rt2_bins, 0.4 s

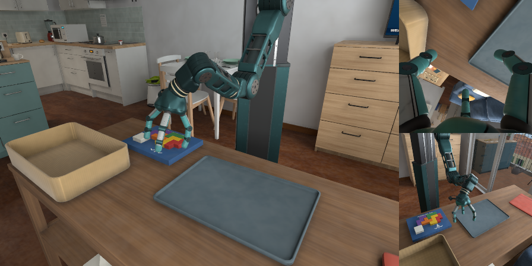R 489 -357 140, 26 -22 -94, 49 87 -7, 121, tips 0 -69 153, 60 34 152, -60 34 153. Base. Camera 1151 -173 475, -90 -10 -42, -10 99 -2

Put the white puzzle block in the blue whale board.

1 128 128 128 128 128 128 45 128 128 128 128 128 128 128 128 128 128 128 128
